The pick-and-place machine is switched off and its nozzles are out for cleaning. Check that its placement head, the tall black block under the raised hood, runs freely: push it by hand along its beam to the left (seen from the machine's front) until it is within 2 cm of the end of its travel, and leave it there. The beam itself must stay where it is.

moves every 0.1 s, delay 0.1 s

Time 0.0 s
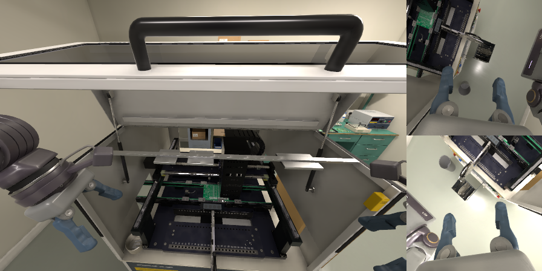C530 R566566275466593516558507581072e560537217 L452564286542591503505501400072e416544228

hold
R500502500 L500502500
R500506500e500506500 L500506500e500506500
R500512500e500513500 L500512500e500513500
R500519500e499520500 L500519500e500521500
R500526500e501525500 L500526500e500524500
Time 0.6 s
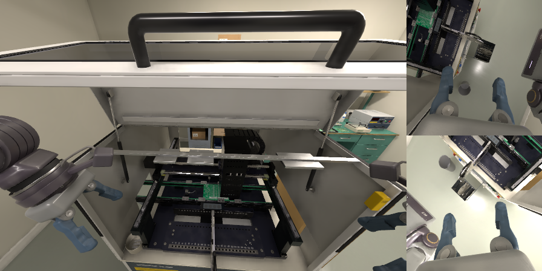C530 R566566275466593516558507581072e560537217 L452565286542591503505501400072e416543228

R500532500e504527501 L500532500e501525499
R500533500e504528501 L500533500e502525498
R500530500e502528501 L500530500e501526499
R500528500e500527500 L500528500e500527499
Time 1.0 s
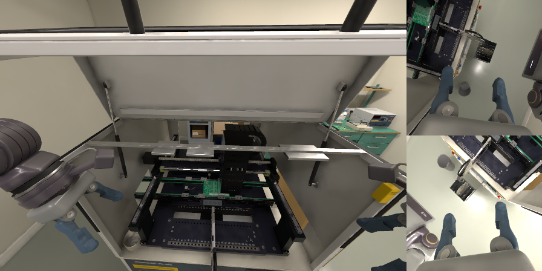C530 R566568275466593516558507581072e561537218 L452566286542591503505501400072e416543228

R500527500e500527500 L500527500e500527500
R500526500e499527500 L500526500e499527500
R500526500e499527500 L500526500e500527500
R500527500e500527500 L500526500e500527500
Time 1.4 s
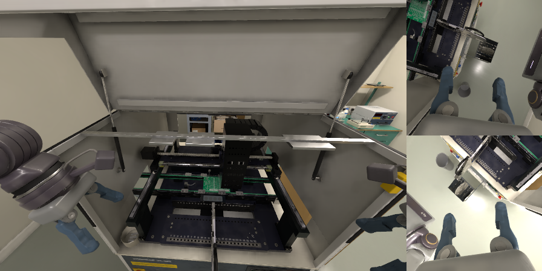C530 R566568275466593516558507581072e561537218 L452566286542591503505501400072e416543228

R500527500e500527500 L500527500e500527500
R500527499e500527500 L500527500e500527500
R500526499e500527499 L500526500e500527500
R500527500e500527499 L500527500e500527500
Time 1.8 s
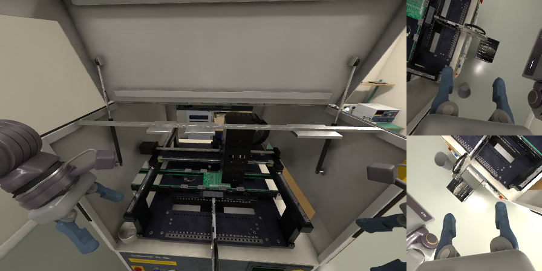C530 R566568275466593516558507581072e561537218 L452566286542591503505501400072e416543228

R500526500e500527500 L500526500e499528500
R500527500e500527500 L500527500e500527500
R500526500e499527500 L500526500e500527500
R500524500e498526500 L500524500e499528501
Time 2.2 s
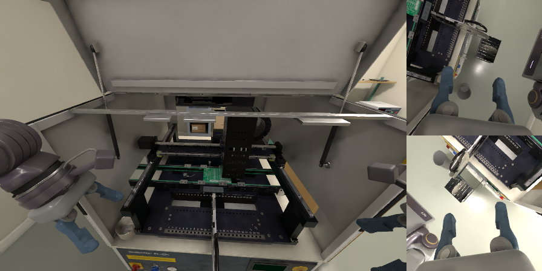C530 R566568275466593516558507581072e561537217 L452566286542591503505501400072e416543228

R500520500e496525499 L500519500e498528502
R500513500e496518499 L500513500e498520502
hold
hold
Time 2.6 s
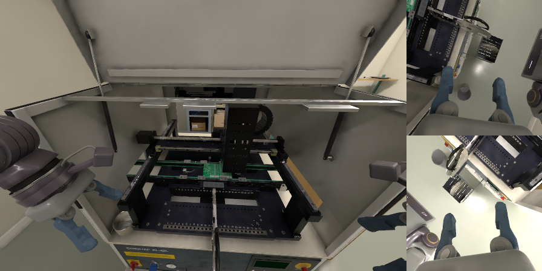C530 R566566275466593516558508581072e560537217 L452564286542591503505501400072e416543228

hold
hold
B508500500
B523499500
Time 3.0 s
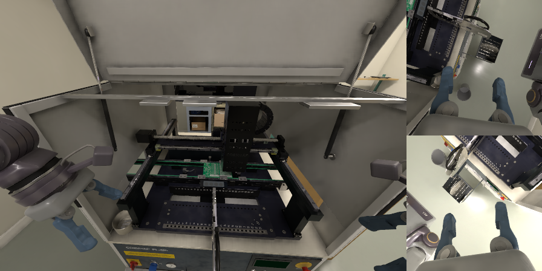C530 R566566275466593516558507581072e560537217 L452564286542591503505501400072e416543228

B538498500
B547498500
B546498500
B537498500
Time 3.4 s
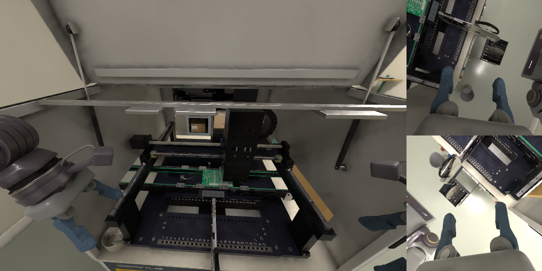C530 R566566275466593516558507581072e560537214 L452564286542591503505501400072e416544225

B522499500
hold
hold
hold
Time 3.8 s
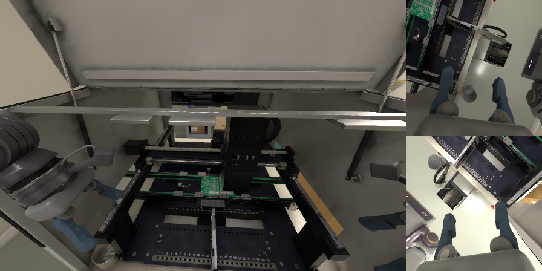C530 R566566275466593516558507581072e560537217 L452564286542591503504501400072e416544228

hold
hold
hold
R499503506502498499460
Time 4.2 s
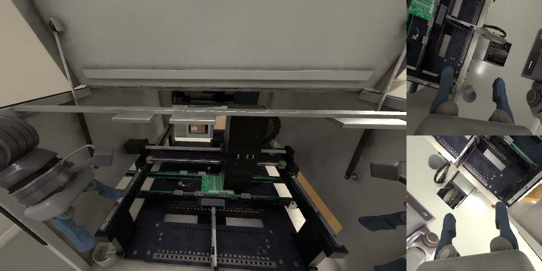C530 R566566275466593516558507581072e560537217 L452564286542591503505501400072e416544228

R498506512505495498460e513504504
R497511521508492496460e527507503
R497514527511490495460e537510503
R497516533513489493460e542514504
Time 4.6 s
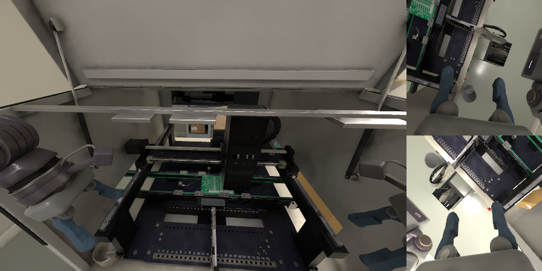C530 R565569280468593519553501585056e563538218 L452564286542591503505501400072e416543228

R498517536516487493460e540515503
R498519538517487493460e535515503
R498519539518486493466
R497520539518486493500
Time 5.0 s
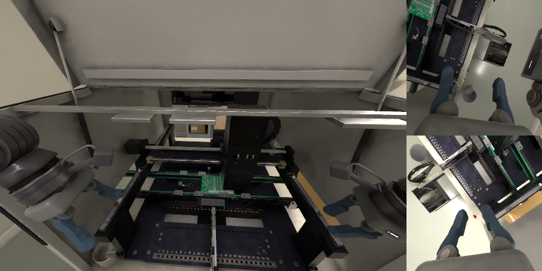C530 R565575291472591529539483591020e576542220 L452564286542591503505501400072e416543228

R497521539518486493500
R496521539517486493500
R496520539517486493500
R494519540517486492500
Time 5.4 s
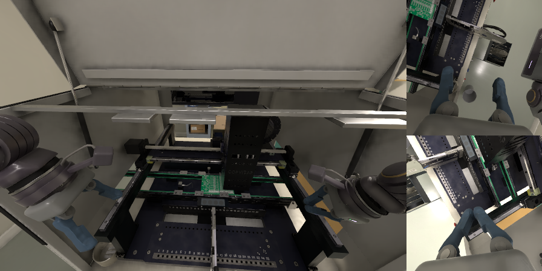C530 R563582304473587542522463590000e582547223 L452564286542591503505501400072e416544228

R494518540517486492500
R492516541517485492500
R491514541517485493500
R489512542517485493500
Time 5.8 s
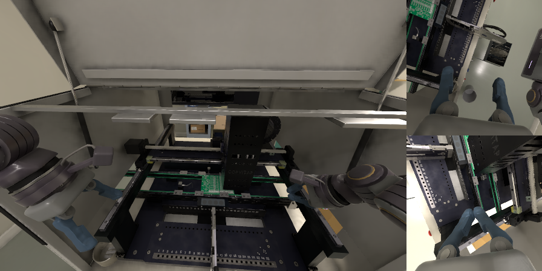C530 R561588318473580553503446584000e584552229 L452564286542591503505501400072e416544228

R488510541517486493500
R486508541517486492500
R485505541517486492500
R484503539516487493500
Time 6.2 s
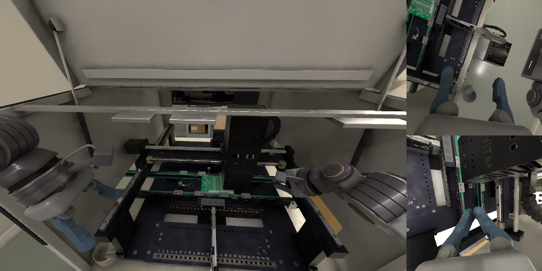C530 R557591331469572562485432572000e582556236 L452564286541591503505501400072e416543228

R484502536514488494500
R485501530510492496500
R488500524506495497500
R492500515
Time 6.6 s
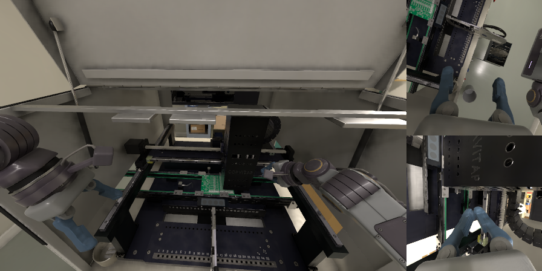C530 R552591343466565568473424559000e576561243 L452564286541591503505501400072e416543228

R496500508
R498500503
hold
hold
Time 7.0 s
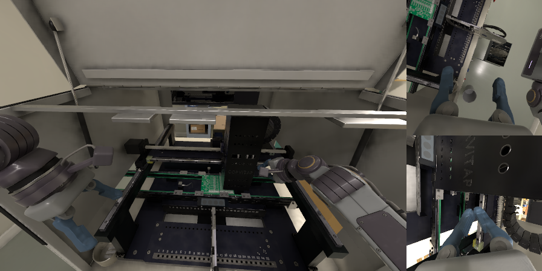C530 R551591346466564569471423557000e573563246 L452564286542591503505501400072e416544228

R493500500
R486500501
R480500501
R478500501
R476500501
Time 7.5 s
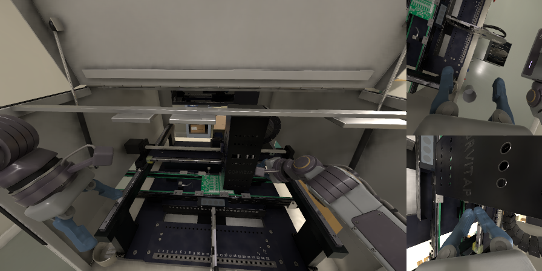C530 R547591346465564569471423557000e571563246 L452564286542591503505501400072e416544228

R474500501
R466500502
R456500502
R450500503
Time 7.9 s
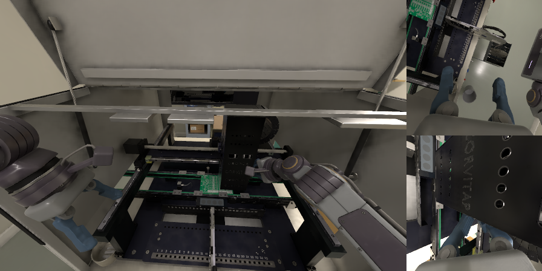C530 R540591346467564569471424558000e567562247 L452564286542591503505501400072e415544228

R448500503
R449500503
R450500503
R452500502
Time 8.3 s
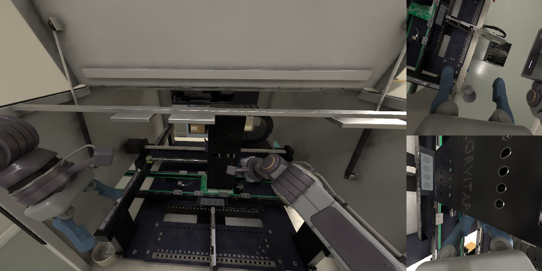C530 R527591347467564569471424558000e558563250 L452564286542591503505501400072e416543228

R455500502
R461500502
R468500501
R478499501
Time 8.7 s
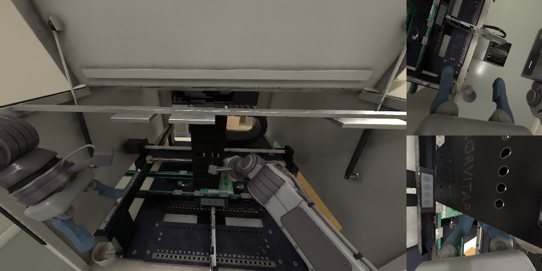C530 R514591348466564569471424558000e549565251 L452564286542591503505501400072e416544228

hold
hold
hold
hold
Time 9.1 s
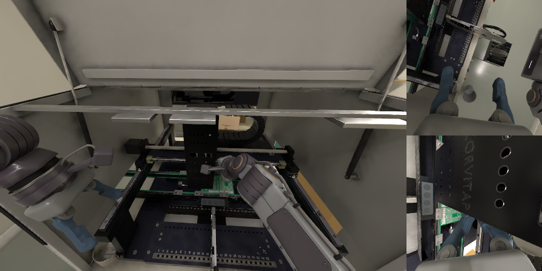C530 R509591348466564569471424558000e545566252 L452564286542591503505501400072e416544228

hold
R495499500
R493499500
R490499500
R488499500
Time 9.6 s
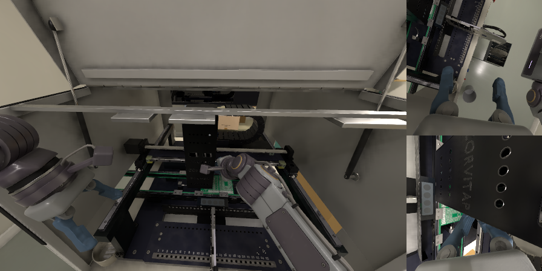C530 R509591348466564569471424558000e544566252 L452564286542591503505501400072e416544228

R488499500
R488499500
R488499500
R488499500
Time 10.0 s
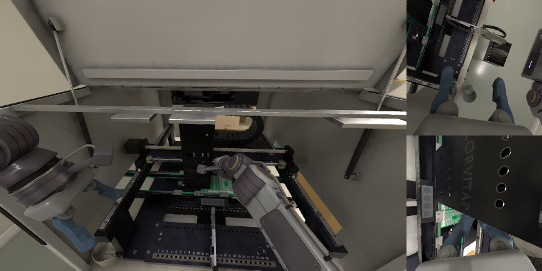C530 R506591348466564569471424558000e542567252 L452564286542591503505501400072e416544228

R486499500
R498500500500499500500
hold
hold
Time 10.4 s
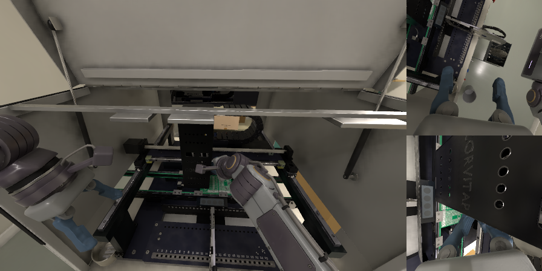C530 R506591348467565569471424558000e541568252 L452564286542591503505501400072e416544228

hold
hold
hold
R505499495500499501540
R513499490500499501540
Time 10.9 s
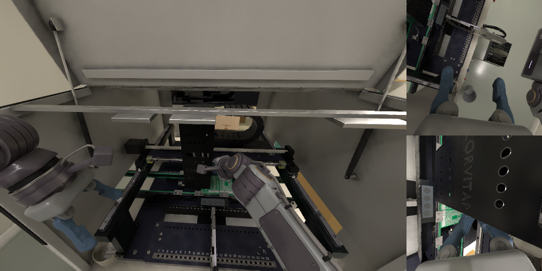C530 R507591348467565569471424558000e542567252 L452564286542591503505501400072e416544228

R522498480500499501540
R527496469500500500540
R525494458500500500540
R520493450500500500540
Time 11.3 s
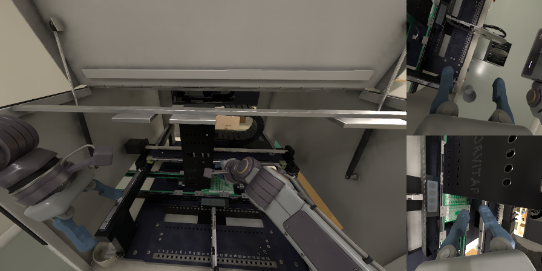C530 R513591343466564569471423557023e554560248 L452564286542591503505501400072e416544228

R515493445500499500540
R510493444
R506493447
R504494452
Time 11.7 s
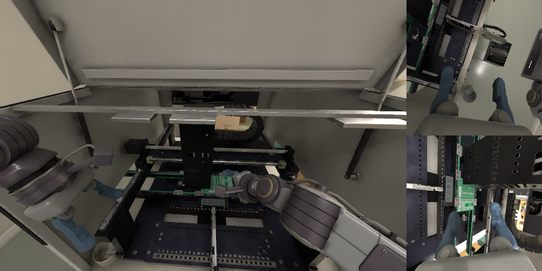C530 R518588326465563569471423556059e571552237 L452564286542591503505501400072e416544228

R502495462
R501496472
R500498484
R500499492
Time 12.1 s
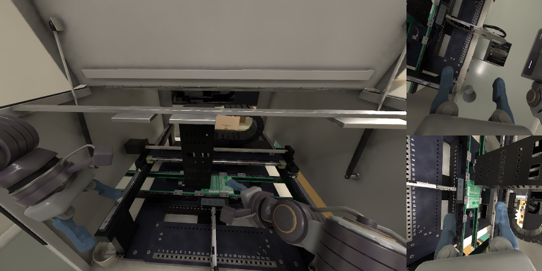C530 R519586312465563569471423556072e578549229 L452564286542591503505501400072e416544228

hold
hold
hold
hold
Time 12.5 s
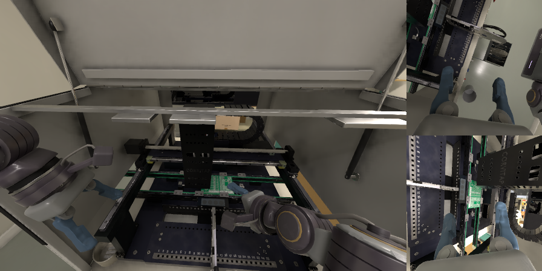C530 R519586310465564569471423557072e579548228 L452564286542591503505501400072e416544228

hold
hold
hold
hold
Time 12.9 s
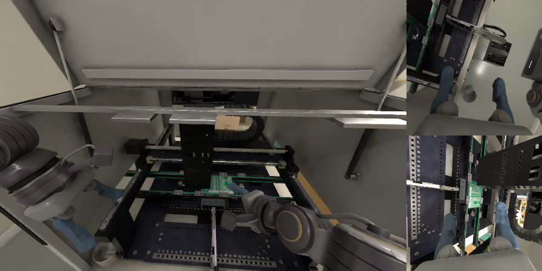C530 R519586310465564569471423557072e579548228 L452564286542591503505501400072e416544228

hold
hold
hold
hold
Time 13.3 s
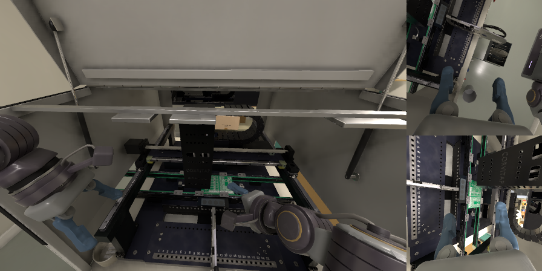C530 R519586310465564569471423557072e579548228 L452564286542591503505501400072e416544228

done
